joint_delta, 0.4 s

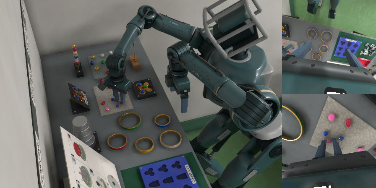R joints 116 31 -115 90 -67 80 10, 497 -150 21, 0 0 -100, 67 -75 0, 23. L joints 149 37 -107 105 139 -99 65, 324 138 230, 0 0 -100, 0 100 0, 110. Torso joints 265. Base. Camera 675 1144 1227, -15 -72 -67, -96 26 -6

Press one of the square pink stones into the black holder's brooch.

R498500500502498498499477 B500500500
